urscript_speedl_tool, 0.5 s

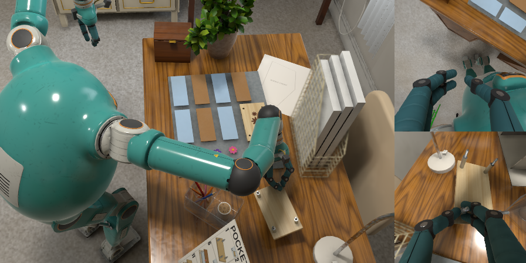R 327 1170 565, 25 76 -60, -93 1 -37, 0, tips 0 -7 143, 12 9 147, -12 8 146. L -297 951 965, -1 100 0, 52 0 -86, 14, tips 0 16 146, 12 -14 147, -12 -14 147. Base. Camera 1271, 4 84 54, 100 -5 0

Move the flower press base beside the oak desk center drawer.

speedl(in_tool([-0.067, -0.015, -0.056, 0.00, 0.00, 0.00]), a=5) # right
rq_move(255) # right
set_thumb([0.000, 0.000, 0.000]) # right
set_index([0.000, 0.000, 0.000]) # right
set_middle([0.000, 0.000, 0.000]) # right
speedl(in_tool([0.000, 0.000, 0.000, 0.00, 0.00, 0.00]), a=5) # left
rq_move(226) # left
set_thumb([0.000, 0.000, 0.000]) # left
set_index([0.000, 0.000, 0.000]) # left
set_middle([0.000, 0.000, 0.000]) # left
set_base([0.000, 0.000, 0.000])
